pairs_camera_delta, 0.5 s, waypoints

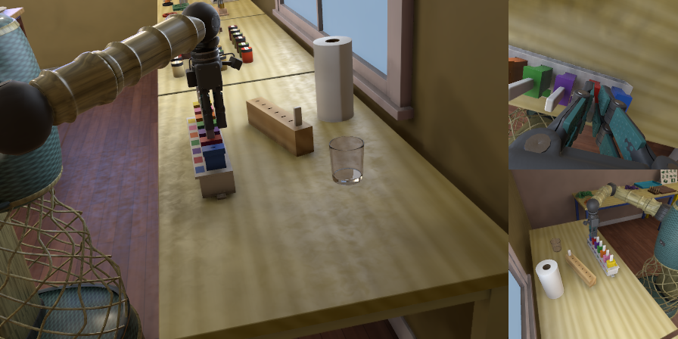R -94 -117 1256, 10 88 46, 17 44 -88, 10. Camera 604, -11 -89 -45

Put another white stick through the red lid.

position x=+0 y=+2 z=+2 rotation rx=+0.2 ry=+0.0 rz=+0.0 grip=+19
